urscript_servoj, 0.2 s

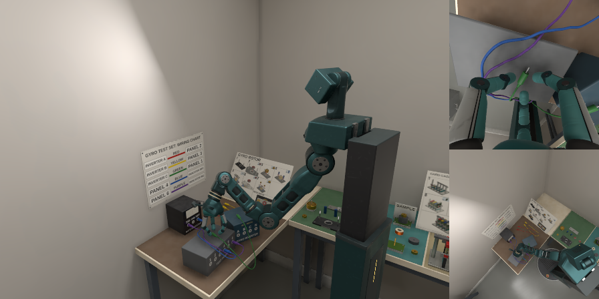R joints -35 29 109 34 -109 146, 403 299 125, -2 0 -100, -2 -100 0, 35, tips 0 -26 152, 22 13 153, -22 13 152. Torso joints 632. Base. Camera -456 961 867, 72 -62 -31, -67 -75 -4
servoj([-0.6100, 0.5057, 1.9097, 0.5918, -1.9000, 2.5554])
rq_move(195)
set_thumb([0.000, -0.026, 0.152])
set_index([0.022, 0.013, 0.153])
set_middle([-0.022, 0.013, 0.152])
set_torso([0.632])
set_base([0.000, 0.000, 0.0000])

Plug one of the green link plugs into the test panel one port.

servoj([-0.6100, 0.5605, 1.9370, 0.6101, -1.9686, 2.6053])
rq_move(194)
set_middle([-0.023, 0.013, 0.153])
set_base([0.000, 0.000, -0.0004])
